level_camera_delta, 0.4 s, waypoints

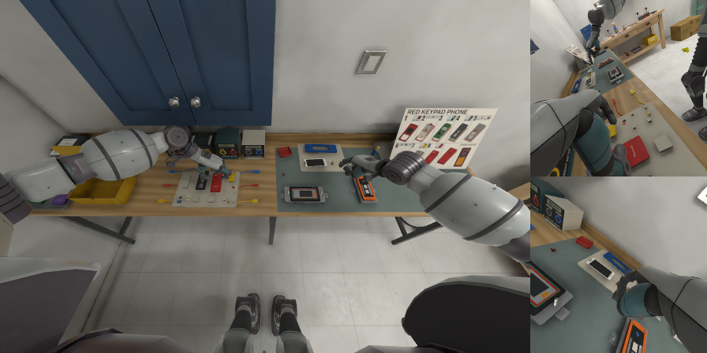R 389 662 438, 0 100 -1, -15 1 99, 0, tips 44 96 117, 40 136 149, 7 50 80. L -225 691 454, 2 100 -9, -100 1 -3, 27, tips 24 -25 133, 25 -91 135, 9 -55 93. Base. Head 2 56. Camera 758, 0 83 56, 100 0 0

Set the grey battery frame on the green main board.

R500500500500500500501t500500500i500500500m500500500 L415517523500500501501t500500500i500500500m500500499 B500500500 E499500
